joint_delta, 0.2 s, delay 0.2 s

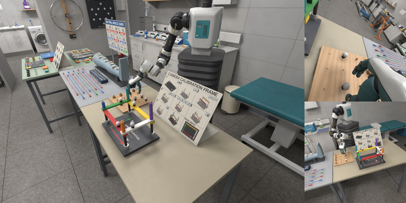R joints -16 24 113 -12 -82 70, 324 -413 880, 0 0 -100, 50 -87 0, 51, tips 15 14 124, 23 80 126, 7 80 125, -10 40 66, -22 39 59. Torso joints 449. Base. Camera 1278 183 1466, -77 -37 -52, -41 91 -4

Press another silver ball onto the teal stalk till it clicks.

R501494491495509501500t500500500m500501500r500500500l501500499 B500500500
